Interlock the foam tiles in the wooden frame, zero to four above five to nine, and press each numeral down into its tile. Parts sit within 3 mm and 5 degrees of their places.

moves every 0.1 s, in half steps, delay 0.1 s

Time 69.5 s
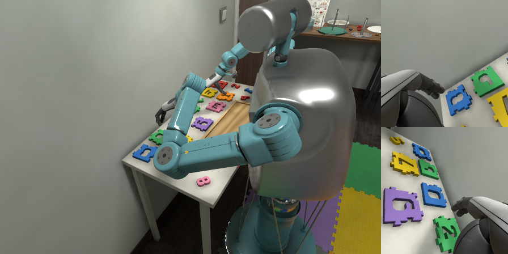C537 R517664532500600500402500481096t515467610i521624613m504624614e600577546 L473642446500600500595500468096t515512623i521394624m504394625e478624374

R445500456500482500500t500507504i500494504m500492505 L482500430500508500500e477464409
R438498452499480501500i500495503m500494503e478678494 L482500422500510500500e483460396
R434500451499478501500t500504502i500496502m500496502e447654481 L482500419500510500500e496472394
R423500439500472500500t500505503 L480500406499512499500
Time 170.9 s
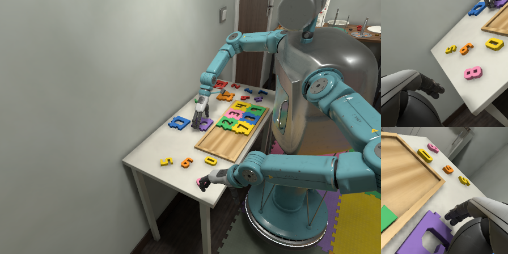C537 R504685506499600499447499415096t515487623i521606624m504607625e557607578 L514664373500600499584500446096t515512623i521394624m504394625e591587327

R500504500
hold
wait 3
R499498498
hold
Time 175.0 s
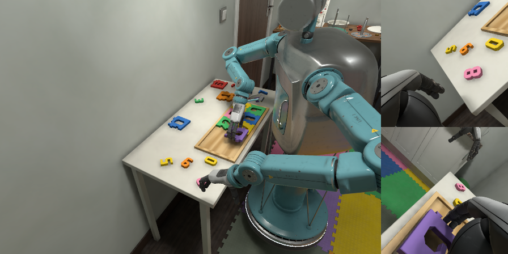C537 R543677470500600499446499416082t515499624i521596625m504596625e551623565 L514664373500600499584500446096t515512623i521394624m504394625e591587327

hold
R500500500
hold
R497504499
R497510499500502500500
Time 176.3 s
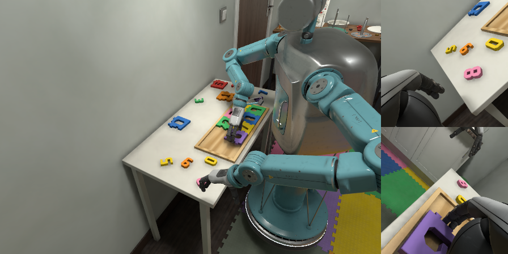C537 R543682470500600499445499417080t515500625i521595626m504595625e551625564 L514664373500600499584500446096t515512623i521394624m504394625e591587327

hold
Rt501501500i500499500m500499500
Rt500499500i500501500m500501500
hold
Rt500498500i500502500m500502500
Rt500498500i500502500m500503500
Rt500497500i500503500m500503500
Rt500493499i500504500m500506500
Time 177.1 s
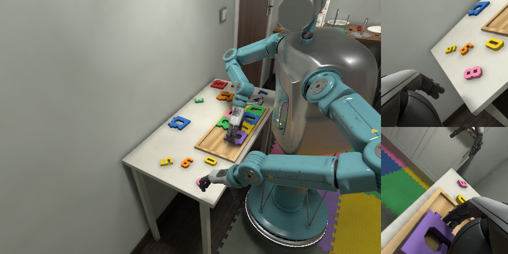C537 R543682470500600499445499417086t515497624i521598626m504598625e551625564 L514664373500600499584500446096t515512623i521394624m504394625e591587327

Ri500505499
Ri500503500m500504500
Ri500502500
hold
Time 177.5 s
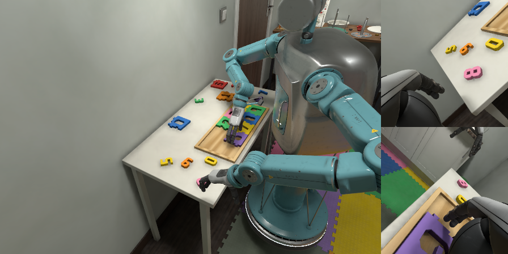C537 R543682470500600499445499417096t515491624i521603625m504603625e551625564 L514664373500600499584500446096t515512623i521394624m504394625e591587327

hold
hold
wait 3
R500494500
R499492498
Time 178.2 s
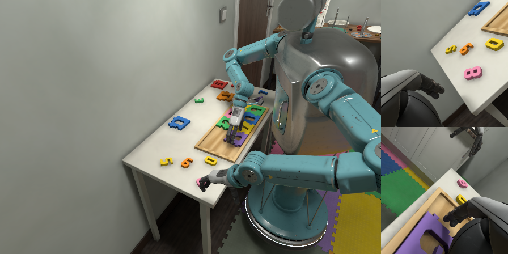C537 R543682470500600499445499417096t515491624i521602626m504603625e551625564 L514664373500600499584500446096t515512623i521394624m504394625e591587327

R497494492
R495498486
R494498485
R494500485
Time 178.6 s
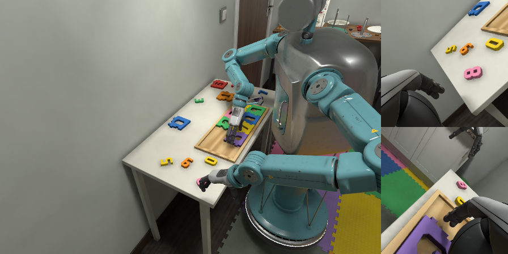C537 R542681468500600499445499417096t515491624i521602626m504603625e550625562 L514664373500600499584500446096t515512623i521394624m504394625e591587327

R496506491
R499512496
R500510500
hold
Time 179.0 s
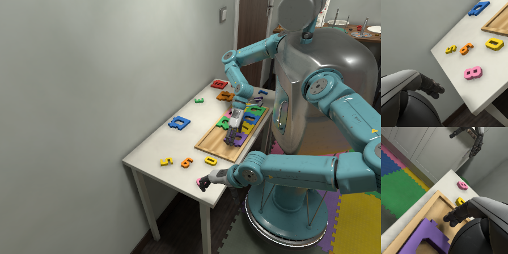C537 R541682467500600499445499417096t515491623i521602626m504603625e549626561 L514664373500600499584500446096t515512623i521394624m504394625e591587327

R500492500t501500500
R500480500
R500472500
R501472502
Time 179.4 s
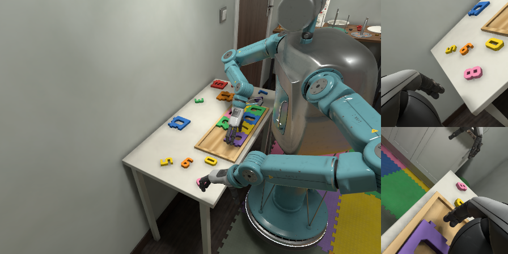C537 R541680467500600499445499417096t515491624i521602626m504603625e549625561 L514664373500600499584500446096t515512623i521394624m504394625e591587327

R500484500
R500494500
hold
hold
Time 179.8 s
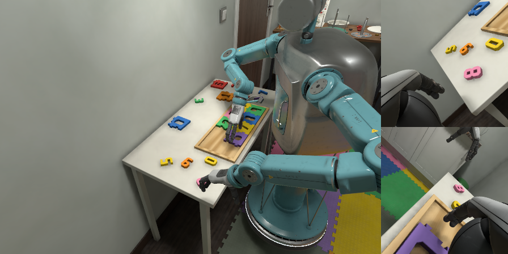C537 R542677467500600499445499417096t515491624i521602626m504603625e548624561 L514664373500600499584500446096t515512623i521394624m504394625e591587327

R500494510500496500500t500499500i500502499m500501500
R501488523500490500500t500496499i500505498m500504500
R501486545500482500500e514454546
R502490564502472499500
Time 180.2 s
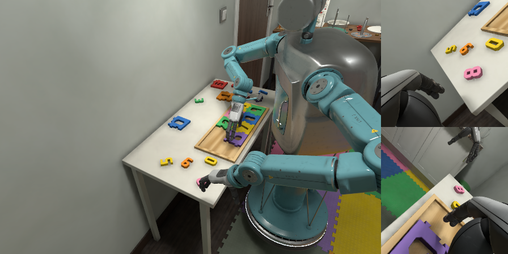C537 R542675470500600499449499414096t515489623i521601626m504605625e549621564 L514664373500600500584500446096t515512623i521394624m504394625e591587327

R502492588502462499500
R503496604502454499500
R502496603499456498500e555414564
R499498595499460498500e549424547
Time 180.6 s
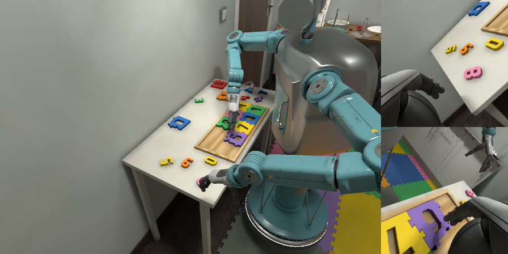C537 R542674490500600500476500403096t515487623i521603625m504607625e558606580 L514664373500600500584500446096t515512623i521394624m504394625e591587327

R498500593500460500500e549450537
R499500592500460500500e561490536
R502500595502458499500e563514532
R506502605502454499500e556510525
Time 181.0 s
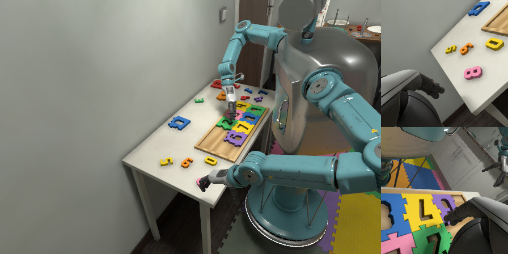C537 R542673510500600499505499400096t515487623i521603625m504607625e570596589 L514664373500600500584500446096t515512623i521394624m504394625e591587327

R504502613502450499500
R503500619501448497500
R504500620501446497500
R504500620502446499500
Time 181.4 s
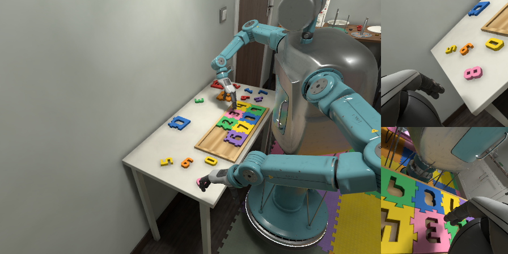C537 R543673537500600498545498411096t515487623i521603625m504607625e582597594 L514664373500600500584500446096t515512623i521394624m504394625e591587327

R503502619502448499500
R502510617503448498500e497494499
R504518613503450498500e488496496
R502526600503456498500
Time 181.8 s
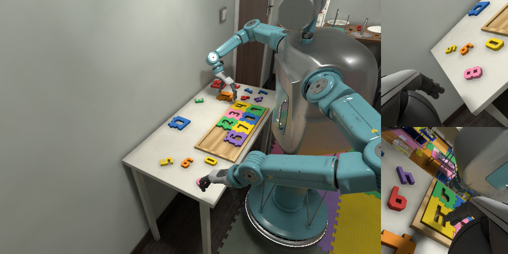C537 R544674559500600498572498430096t515487623i521603625m504607625e583597595 L514664373500600499584500446096t515512623i521394624m504394625e591587327

R503532580503464498500
R501532555504474499500
R502524535503484501500
R502514518
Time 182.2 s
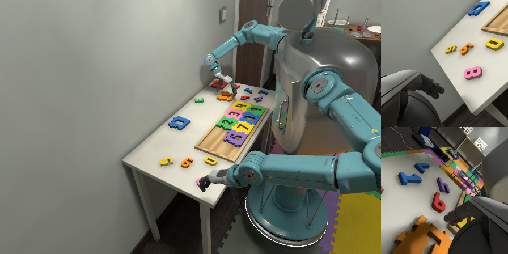C537 R544680573501600498586498448096t515487623i521603625m504607625e580598593 L514664373500600499584500446096t515512623i521394624m504394625e591587327

hold
hold
hold
hold
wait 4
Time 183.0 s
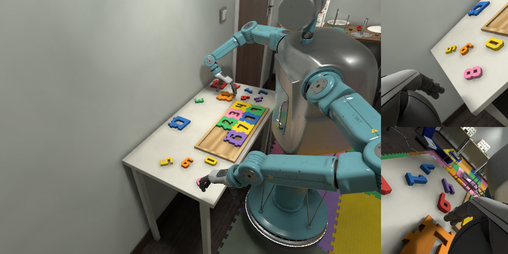C537 R544682575501600499586499450096t515487623i521603625m504607625e580599593 L514664373500600499584500446096t515512623i521394624m504394625e591587327

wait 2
R500510500t500511502i500496500m500495500
R501518497502500499500
R501520497t500510501i500497500m500495500
R500516500t500506500m500495500
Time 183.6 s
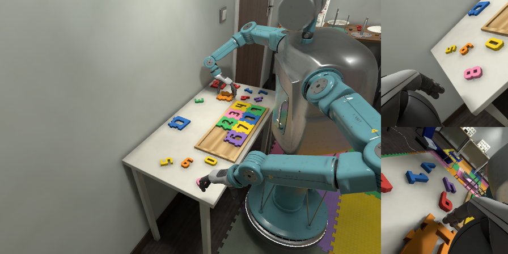C537 R544684575502600500586499450088t515496624i521597627m504603625e579600593 L514664373500600499584500446096t515512623i521394624m504394625e591587327

R501510502t499500500i500507498m500495500
Rm500495500
Rm500495500
Rt501502500m500499500
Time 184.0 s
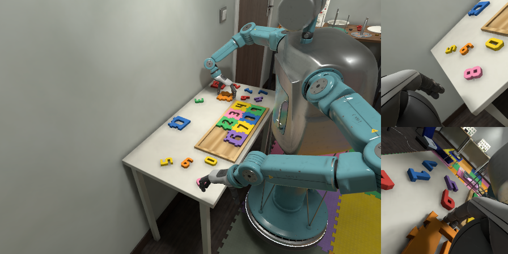C537 R544686575501600500586499450088t514496624i521600626m504598625e578601592 L514664373500600499584500446096t515512623i521394624m504394625e591587327

Rt501505501i500501500
Ri500501500
Rm500499500
Rt499503500m500498500
hold
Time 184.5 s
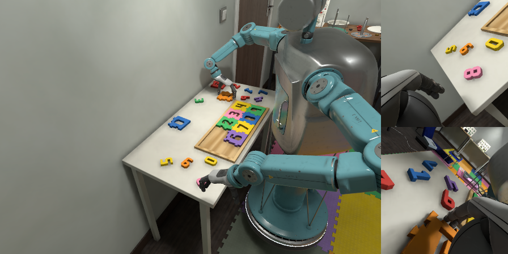C537 R544686575501600500586499450087t515498625i521601626m504598625e578601593 L514664373500600499584500446096t515512623i521394624m504394625e591587327

R500498500
R500480500
R499456498
R498450489
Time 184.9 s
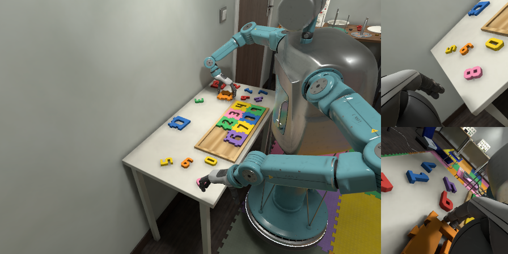C537 R544683575501600500586499450086t515499624i521601626m504598625e579600593 L514664373500600499584500446096t515512623i521394624m504394625e591587327

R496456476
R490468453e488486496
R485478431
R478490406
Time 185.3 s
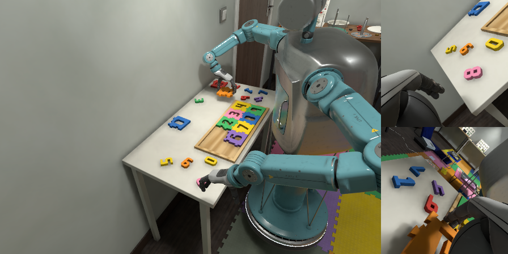C537 R543674567501600500586499450086t515499624i521601626m504598625e580597594 L514664373500600499584500446096t515512623i521394624m504394625e591587327

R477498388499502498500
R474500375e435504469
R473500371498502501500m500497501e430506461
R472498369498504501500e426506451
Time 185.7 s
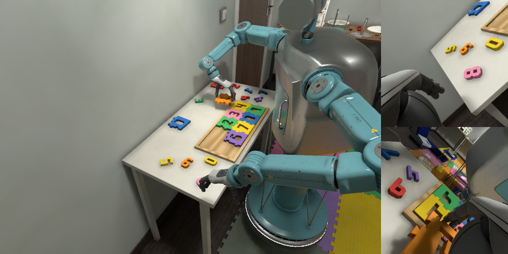C537 R538673543502600500586499449086t515499624i521601626m504598625e569597588 L514664373500600499584500446096t515512623i521394624m504394625e591587327

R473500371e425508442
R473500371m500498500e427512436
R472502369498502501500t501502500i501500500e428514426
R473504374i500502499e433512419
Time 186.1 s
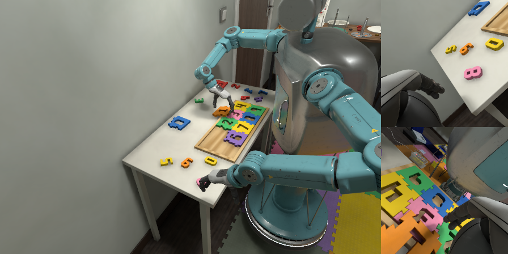C537 R531673512502600500585499447082t515500624i521601626m504595626e549600572 L514664373500600499584500446096t515512623i521394624m504394625e591587327

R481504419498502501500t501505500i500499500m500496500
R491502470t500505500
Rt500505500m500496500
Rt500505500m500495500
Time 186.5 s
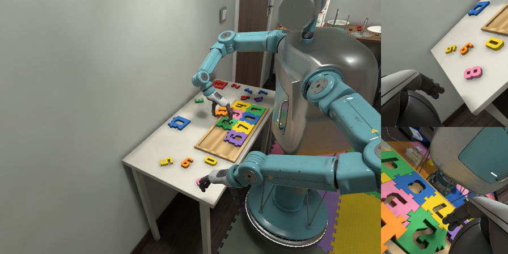C537 R529674501501600500585499447074t515505624i521596627m504592626e543601564 L514664373500600499584500446096t515512623i521394624m504394625e591587327

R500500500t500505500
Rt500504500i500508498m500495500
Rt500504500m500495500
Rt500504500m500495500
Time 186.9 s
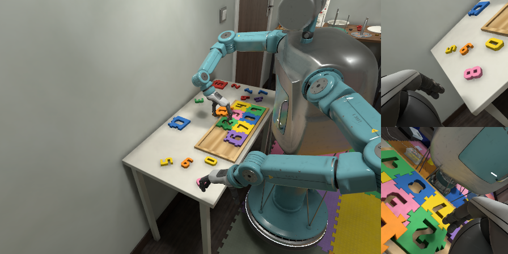C537 R529674501501600499585499447068t515510624i521599626m504587626e543601565 L514664373500600499584500446096t515512623i521394624m504394625e591587327

Rt500504500m500495500
Rt500489500i500491501m500509500
R500496500t500483500i500495500m500516499
R500494500t500480500i500502500m500520500
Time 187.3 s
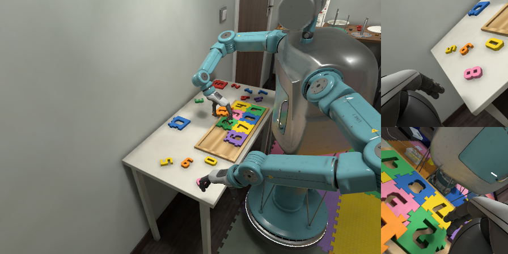C537 R529674501501600499585499447074t515504625i521596626m504591626e543601565 L514664373500600499584500446096t515512623i521394624m504394625e591587327

Rt500483498i501510498m500516499
hold
Ri500504499
Rm500502500
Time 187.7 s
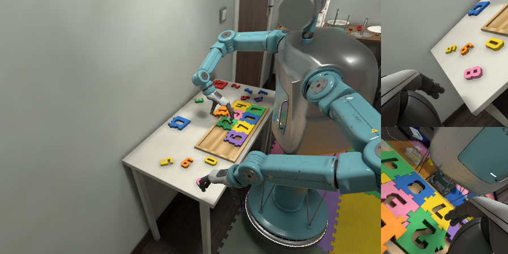C537 R529673501501600499585499447096t515488623i521606624m504606625e543601565 L514664373500600499584500446096t515512623i521394624m504394625e591587327

R499500503
R500500510499502498500
R501500523497502495500
R505500543493504490500
R505502562492506484500
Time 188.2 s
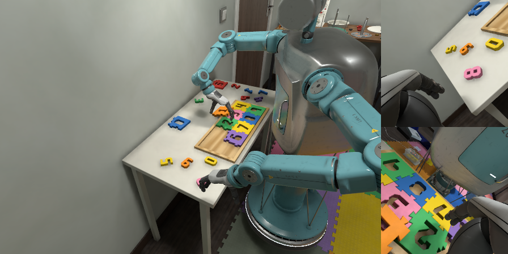C537 R529673503503600498584497446096t515487623i521607624m504607625e545601566 L514664373500600499584500446096t515512623i521394624m504394625e591587327

R506504580489508481500e534508540
R506506590488510479500e535508537
R507508585489508481500e532512529
R507510568492506484500e521512517
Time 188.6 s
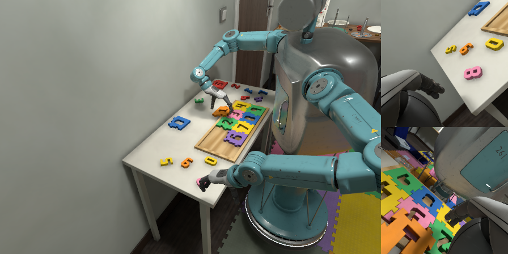C537 R531674519516598490579481442096t515487623i521607624m504607625e552603575 L514664373500600500584500446096t515512623i521394624m504394625e591587327

R504508545495504489500
R503506527497502492500
R501502512
hold
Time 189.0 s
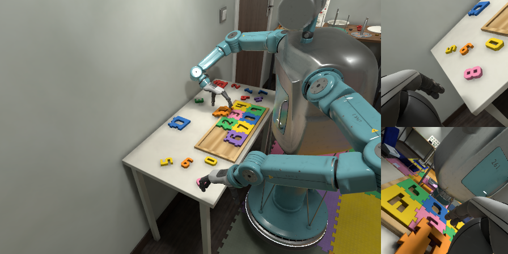C537 R532675530524596484575471441096t515487623i521607624m504607625e555606577 L514664373500600499584500446096t515512623i521394624m504394625e591587327

hold
hold
hold
R505518497
R510534493498502501500
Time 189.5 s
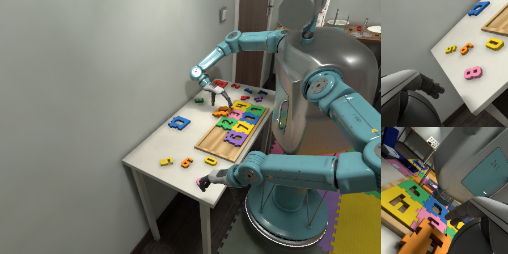C537 R532676530524596484575471441096t515487623i521607624m504607625e555606577 L514664373500600499584500446096t515512623i521394624m504394625e591587327

R513536494
R509528496
R505516497
hold
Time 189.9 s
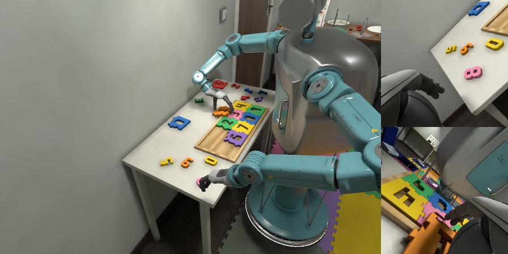C537 R534682529524596483575471440096t515487623i521607624m504607625e556609577 L514664373500600499584500446096t515512623i521394624m504394625e591587327

hold
Rt500502501i500497501m500497500
Rt500504501i500495501m500494500
Rm500495500
Rt500506501i500497500m500495500
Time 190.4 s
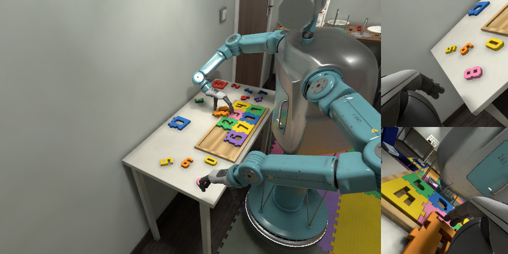C537 R534683529524596483575471440096t515490624i521602625m504602625e556609577 L514664373500600499584500446096t515512623i521394624m504394625e591587327

Rt500506501i500494500m500495500
Ri500494500m500495500
Ri500494500m500495500
Rt500498500i500499500m500495500
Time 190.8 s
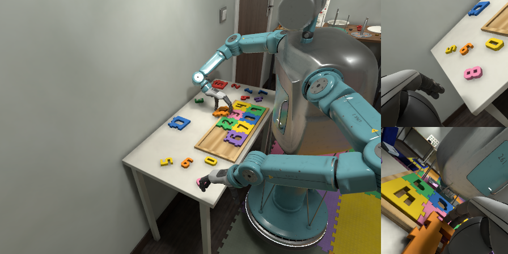C537 R534683529524596483575471440088t515494624i521597625m504598625e556609577 L514664373500600499584500446096t515512623i521394624m504394625e591587327

Rm500495500
Rt500501501i500496501m500500501
Rt500503501m500501500
Rm500501500
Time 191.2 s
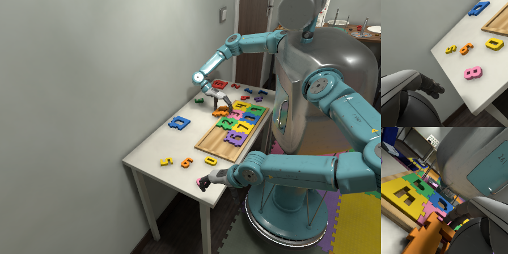C537 R534683529524596483575471440088t515492624i521595625m504595625e556609577 L514664373500600499584500446096t515512623i521394624m504394625e591587327

Rm500499500
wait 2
R500484500
R499466498
R498462489501500502500
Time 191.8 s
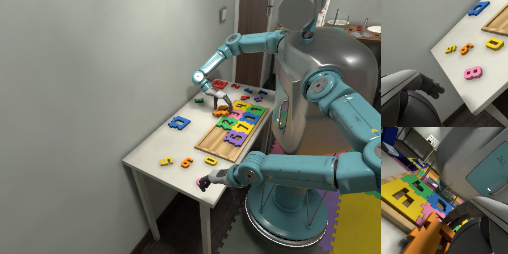C537 R534680529524596483575471440086t515493625i521594626m504595626e556609577 L514664373500600499584500446096t515512623i521394624m504394625e591587327

R494468477502498503500e493478500
R491478455504496507500e482482488
R488484433506496508500e472488476
R483490410506496513500e461492461
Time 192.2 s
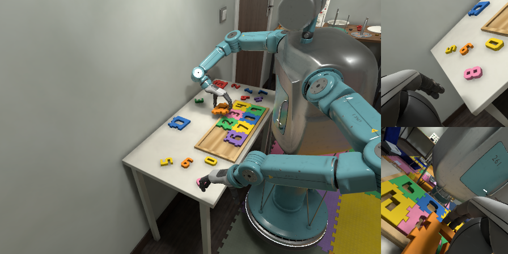C537 R533674522520597486577475441086t515494625i521594626m504595626e554605577 L514664373500600499584500446096t515512623i521394624m504394625e591587327

R482498394508494516500e451496446
R479502386510492518500e445498433
R480508388510492518500e447498425
R483512403508494516500
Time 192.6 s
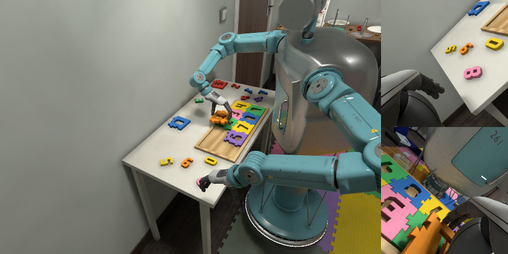C537 R528675496508600495582490444086t515494625i521594626m504595626e541604561 L514664373500600499584500446096t515512623i521394624m504394625e591587327

R486514422508496512500
R491514448506498508500
R494510470
R498506487499500503500
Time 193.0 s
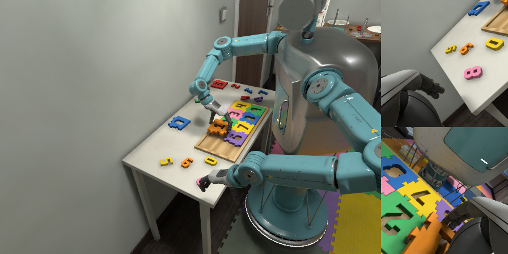C537 R525677485502600499584498446085t515494625i521594626m504595626e537605552 L514664373500600499584500446096t515512623i521394624m504394625e591587327

R499502496
hold
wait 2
R503506501493500504500
R504512502488500508500
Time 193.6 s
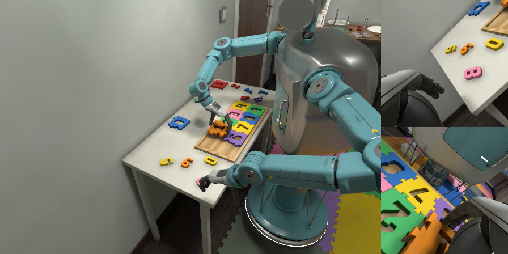C537 R525678484501600498584498446085t515494625i521594626m504595626e537606551 L514664373500600499584500446096t515512623i521394624m504394625e591587327

R504516502490500507500
R501518502495500503500
R502514499e499502498
R500510500
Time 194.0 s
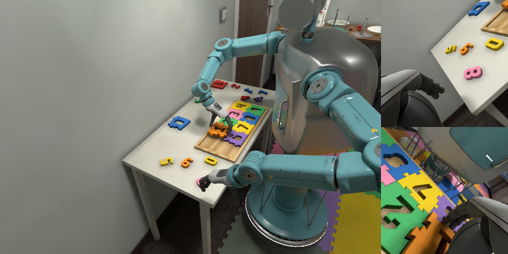C537 R526681484497600493584498446085t515494625i521593626m504595626e538608553 L514664373500600499584500446096t515512623i521394624m504394625e591587327

hold
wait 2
Rt500501500i500499500
Rt500499500i501500500
Ri500501500m500501500
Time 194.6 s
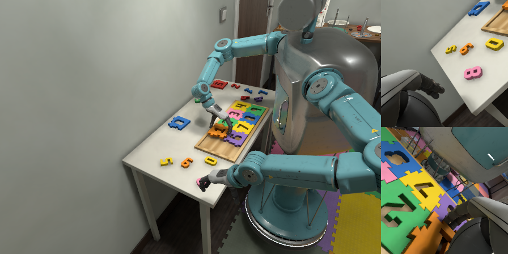C537 R526682484497600493584498446085t515494625i521593626m504595626e538607553 L514664373500600499584500446096t515512623i521394624m504394625e591587327

Rt500498500i500502500m500502500
Rt500498499i500503500m500503500
Rt500497499i500506500m500506500
Ri500506500m500506500
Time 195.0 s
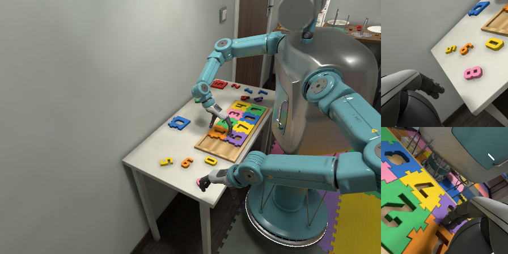C537 R526682484497600493584498446091t515492624i521598626m504598626e538607553 L514664373500600499584500446096t515512623i521394624m504394625e591587327

Rt500499500m500505500
Ri500502500
hold
Ri500501500
hold
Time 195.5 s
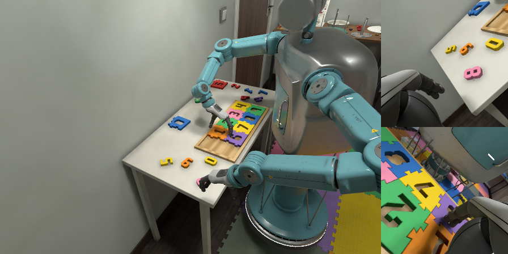C537 R526682484497600493584498446096t515490624i521603625m504603626e538607553 L514664373500600499584500446096t515512623i521394624m504394625e591587327

hold
R492498503
R486494507
R482496510
R482500510
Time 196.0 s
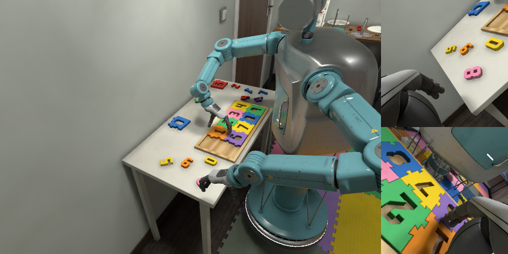C537 R524681485497600493584498446096t515490624i521603625m504603626e538607553 L514664373500600499584500446096t515512623i521394624m504394625e591587327

R490504507
R497508502
R500508500
hold
